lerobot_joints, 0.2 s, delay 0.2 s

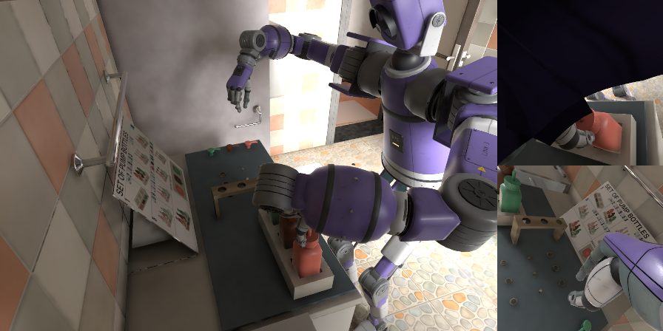R joints 133 99 -93 120 102 -68 -12, 394 -361 1066, 0 0 -100, 84 54 0, 10, tips 15 29 124, 15 65 125, 6 43 74, -10 40 65. L joints 105 39 -75 78 116 -109 -106, 465 177 990, 0 -1 -100, 89 46 -1, 36, tips 15 -21 124, 24 -72 126, 6 -71 125, -11 -43 56. Torso joints 434. Base. Camera 744 548 1497, -30 -76 -57, -92 40 -5
{"right_j1.pos": 133.3, "right_j2.pos": 99.1, "right_j3.pos": -93.1, "right_j4.pos": 120.1, "right_j5.pos": 102.1, "right_j6.pos": -67.6, "right_j7.pos": -12.0, "right_grip.pos": 10, "right_thumb_x.pos": 14.9, "right_thumb_y.pos": 29.1, "right_thumb_z.pos": 124.2, "right_index_x.pos": 15.3, "right_index_y.pos": 64.9, "right_index_z.pos": 125.1, "right_middle_x.pos": 6.2, "right_middle_y.pos": 43.2, "right_middle_z.pos": 74.2, "right_ring_x.pos": -9.8, "right_ring_y.pos": 40.5, "right_ring_z.pos": 65.5, "left_j1.pos": 105.1, "left_j2.pos": 38.9, "left_j3.pos": -75.2, "left_j4.pos": 78.3, "left_j5.pos": 116.3, "left_j6.pos": -109.5, "left_j7.pos": -106.4, "left_grip.pos": 37, "left_thumb_x.pos": 15.5, "left_thumb_y.pos": -20.8, "left_thumb_z.pos": 124.4, "left_index_x.pos": 23.9, "left_index_y.pos": -71.9, "left_index_z.pos": 125.6, "left_middle_x.pos": 6.1, "left_middle_y.pos": -71.3, "left_middle_z.pos": 125.2, "left_ring_x.pos": -10.7, "left_ring_y.pos": -42.8, "left_ring_z.pos": 55.9, "t1.pos": 433.9, "forward.pos": 0.0, "left.pos": 0.0, "turn_left.pos": 0.0}

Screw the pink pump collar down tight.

{"right_j1.pos": 133.2, "right_j2.pos": 99.1, "right_j3.pos": -93.3, "right_j4.pos": 120.0, "right_j5.pos": 102.0, "right_j6.pos": -67.5, "right_j7.pos": -12.0, "right_grip.pos": 10, "right_thumb_x.pos": 15.0, "right_thumb_y.pos": 29.2, "right_thumb_z.pos": 124.2, "right_index_x.pos": 15.2, "right_index_y.pos": 64.6, "right_index_z.pos": 125.0, "right_middle_x.pos": 6.5, "right_middle_y.pos": 43.4, "right_middle_z.pos": 73.8, "right_ring_x.pos": -9.8, "right_ring_y.pos": 40.7, "right_ring_z.pos": 65.8, "left_j1.pos": 106.5, "left_j2.pos": 39.1, "left_j3.pos": -77.7, "left_j4.pos": 78.3, "left_j5.pos": 117.3, "left_j6.pos": -108.3, "left_j7.pos": -106.9, "left_grip.pos": 36, "left_thumb_x.pos": 15.5, "left_thumb_y.pos": -19.7, "left_thumb_z.pos": 124.4, "left_index_x.pos": 23.9, "left_index_y.pos": -72.9, "left_index_z.pos": 125.6, "left_middle_x.pos": 6.1, "left_middle_y.pos": -72.4, "left_middle_z.pos": 125.2, "left_ring_x.pos": -10.7, "left_ring_y.pos": -42.8, "left_ring_z.pos": 55.8, "t1.pos": 434.6, "forward.pos": -0.1, "left.pos": -0.1, "turn_left.pos": 0.0}
